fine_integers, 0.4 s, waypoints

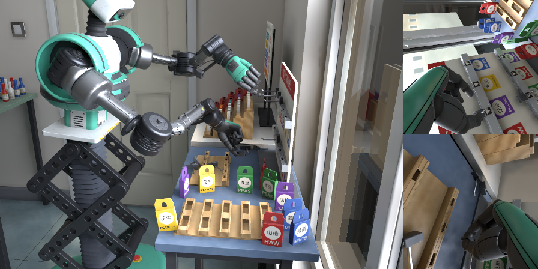R 509 93 53, 48 -26 -84, 33 94 -11, 0, tips 15 38 124, 16 53 125, 7 44 65, -10 41 58, -21 40 53. L 573 34 300, 74 21 -64, -21 98 8, 18, tips 15 -24 124, 15 -70 125, 7 -44 74, -10 -40 66, -21 -40 59. Base. Camera 528 -1213 583, -11 94 -33, 99 11 0
50913,9267,5332,3995,25584,-2640,0,1458,3765,12423,1644,5264,12547,664,4373,6523,-972,4051,5806,-2118,3967,5288,57280,3353,29964,-1967,22686,2000,1775,1485,-2405,12414,1465,-7006,12490,651,-4354,7360,-1000,-4046,6596,-2129,-3975,5910,0,0,0

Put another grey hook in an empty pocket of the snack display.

51200,4513,7845,3149,21529,-5726,0,1584,4835,12033,1819,4188,12147,666,4477,6317,-973,4138,5644,-2074,4036,5213,52537,-554,24110,-4792,23724,5535,1737,1496,-2398,12415,1443,-6978,12486,641,-4386,7326,-1003,-4052,6633,-2068,-3875,5968,26,2,-6
